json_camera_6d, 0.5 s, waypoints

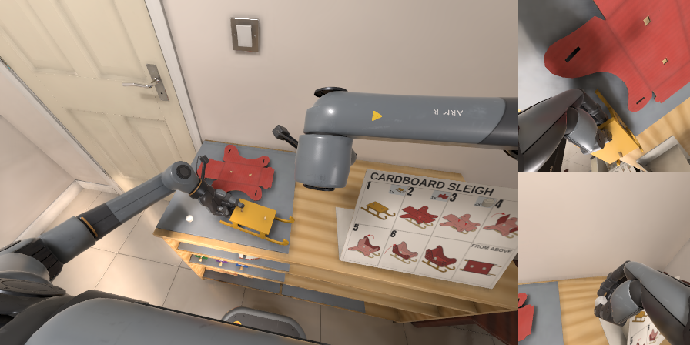R 152 -18 492, -6 34 94, 80 -55 25, 13, tips 16 32 124, 25 62 124, 6 61 124, -14 43 56. L -63 116 667, 95 29 -4, 16 -60 -78, 1, tips 16 -35 122, 24 -52 124, 6 -53 124, -14 -43 56. Base. Head 10 50. Camera 649, 0 -64 -77
{"right": {"position": [0.152, -0.018, 0.492], "rotation": [-0.599, -0.764, 0.240, 0.799, -0.549, 0.246], "gripper": 0.013, "thumb": [0.016, 0.032, 0.124], "index": [0.025, 0.062, 0.124], "middle": [0.006, 0.061, 0.124], "ring": [-0.014, 0.043, 0.056]}, "left": {"position": [-0.063, 0.116, 0.667], "rotation": [0.253, -0.740, 0.623, 0.156, -0.604, -0.781], "gripper": 0.001, "thumb": [0.016, -0.035, 0.122], "index": [0.024, -0.052, 0.124], "middle": [0.006, -0.053, 0.124], "ring": [-0.014, -0.043, 0.056]}, "base": [0.000, 0.000, 0.000], "head": [0.173, 0.874]}

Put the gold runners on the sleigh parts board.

{"right": {"position": [0.151, -0.018, 0.494], "rotation": [-0.599, -0.764, 0.239, 0.799, -0.549, 0.246], "gripper": 0.000, "thumb": [0.018, 0.047, 0.119], "index": [0.024, 0.055, 0.122], "middle": [0.006, 0.053, 0.121], "ring": [-0.013, 0.043, 0.056]}, "left": {"position": [-0.063, 0.119, 0.671], "rotation": [0.254, -0.738, 0.625, 0.214, -0.588, -0.780], "gripper": 0.000, "thumb": [0.022, -0.066, 0.108], "index": [0.022, -0.032, 0.114], "middle": [0.006, -0.037, 0.115], "ring": [-0.013, -0.043, 0.056]}, "base": [0.000, 0.000, 0.000], "head": [0.172, 0.871]}
